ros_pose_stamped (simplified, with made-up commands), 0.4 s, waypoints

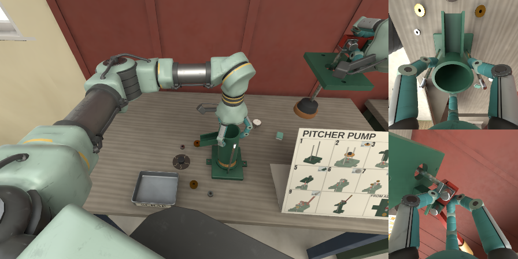R 609 -95 515, 92 32 -24, 22 8 97, 13, tips 0 -33 148, 3 -2 143, -7 -2 143. L 526 111 179, 2 -6 -100, 61 79 -3, 64, tips 0 39 146, 35 -20 146, -36 -21 146. Base. Head 26 48. Camera 104 33 672, 60 29 -75, 44 -90 0
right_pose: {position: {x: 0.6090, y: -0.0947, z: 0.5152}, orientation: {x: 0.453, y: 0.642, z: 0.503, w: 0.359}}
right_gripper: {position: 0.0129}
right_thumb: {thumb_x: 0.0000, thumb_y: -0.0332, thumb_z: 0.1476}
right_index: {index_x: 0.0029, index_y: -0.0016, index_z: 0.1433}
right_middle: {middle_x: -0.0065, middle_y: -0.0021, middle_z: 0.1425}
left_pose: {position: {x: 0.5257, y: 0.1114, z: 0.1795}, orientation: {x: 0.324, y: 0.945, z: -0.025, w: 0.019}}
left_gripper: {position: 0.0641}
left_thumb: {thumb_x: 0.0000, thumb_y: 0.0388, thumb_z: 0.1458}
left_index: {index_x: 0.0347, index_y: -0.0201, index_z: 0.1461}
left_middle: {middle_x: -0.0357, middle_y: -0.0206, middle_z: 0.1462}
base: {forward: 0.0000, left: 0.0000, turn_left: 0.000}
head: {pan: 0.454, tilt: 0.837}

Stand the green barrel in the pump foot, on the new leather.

right_pose: {position: {x: 0.6056, y: -0.0943, z: 0.5210}, orientation: {x: 0.452, y: 0.642, z: 0.503, w: 0.361}}
right_gripper: {position: 0.0260}
right_thumb: {thumb_x: 0.0000, thumb_y: 0.0052, thumb_z: 0.1285}
right_index: {index_x: -0.0272, index_y: -0.0154, index_z: 0.1130}
right_middle: {middle_x: 0.0235, middle_y: -0.0132, middle_z: 0.1165}
left_pose: {position: {x: 0.5262, y: 0.1064, z: 0.1711}, orientation: {x: 0.324, y: 0.946, z: -0.024, w: 0.024}}
left_gripper: {position: 0.0497}
left_thumb: {thumb_x: 0.0000, thumb_y: 0.0089, thumb_z: 0.1337}
left_index: {index_x: -0.0029, index_y: 0.0014, index_z: 0.1266}
left_middle: {middle_x: 0.0032, middle_y: 0.0018, middle_z: 0.1259}
base: {forward: 0.0001, left: 0.0000, turn_left: 0.000}
